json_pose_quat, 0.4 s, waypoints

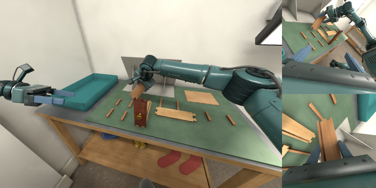R 634 22 138, 60 15 -79, 50 70 51, 57. L 415 317 195, 27 -90 -35, -86 -39 33, 110. Base. Camera 119 4 408, 84 4 -53, 5 -100 0
{"right": {"position": [0.634, 0.022, 0.138], "rotation": [0.266, 0.339, 0.883, 0.188], "gripper": 0.057}, "left": {"position": [0.415, 0.317, 0.195], "rotation": [0.416, 0.738, -0.363, 0.389], "gripper": 0.110}, "base": [0.000, 0.000, 0.000]}

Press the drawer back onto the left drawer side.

{"right": {"position": [0.638, 0.000, 0.147], "rotation": [0.344, 0.237, 0.903, 0.105], "gripper": 0.045}}
